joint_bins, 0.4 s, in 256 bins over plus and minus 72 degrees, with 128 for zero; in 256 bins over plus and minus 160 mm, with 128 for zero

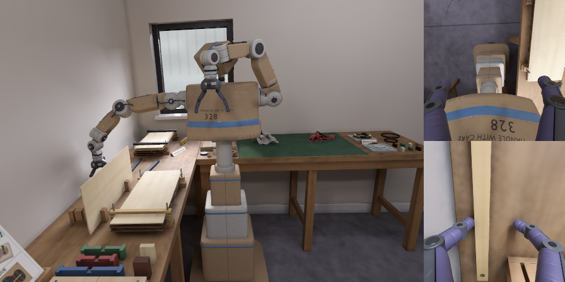R joints 4 88 -67 54 -31 30 -20, 91 -744 16, 0 0 -100, -4 100 0, 58, tips 0 -38 146, 0 36 147. L joints 164 -19 -128 78 -9 77 -44, 279 -51 466, 0 0 -100, 0 -100 0, 126, tips 0 75 146, 0 -74 147. Torso joints 618. Base. Camera 1528 16 688, -96 -6 -29, -5 100 -5

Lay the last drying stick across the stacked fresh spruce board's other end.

128 128 128 128 128 128 128 86 128 133 128 128 123 128 128 128 128 128 128 128 128 255 128 128 128 128 128 128 128 128 128 128
